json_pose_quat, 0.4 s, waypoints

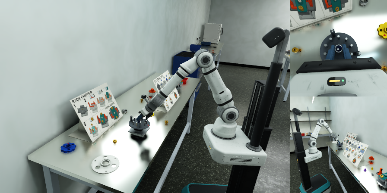R 635 -60 96, 51 -35 -78, -56 -83 0, 24. Base. Camera 589 1224 763, 1 -93 -36, -100 -3 4
{"arm": {"position": [0.635, -0.060, 0.096], "rotation": [0.099, 0.903, -0.278, 0.313], "gripper": 0.024}, "base": [0.000, 0.000, 0.000]}

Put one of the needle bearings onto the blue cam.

{"arm": {"position": [0.634, -0.060, 0.076], "rotation": [0.098, 0.903, -0.278, 0.313], "gripper": 0.000}}
